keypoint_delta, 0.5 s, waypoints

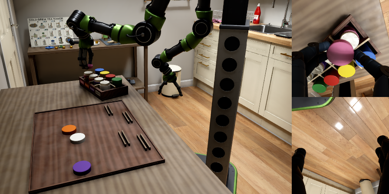R 160 648 1592, 7 99 14, -93 2 36, 126, tips 0 -75 146, 12 74 147, -12 74 147. L -305 367 1293, -1 100 -5, 23 5 97, 41, tips 0 31 144, 12 -26 146, -12 -29 147. Base. Camera 1308, 0 39 92, 100 0 0

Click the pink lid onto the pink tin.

R500500500i500500500m500500500 L499516520495498488501501518t500478494i500519494m500521494 B500500500
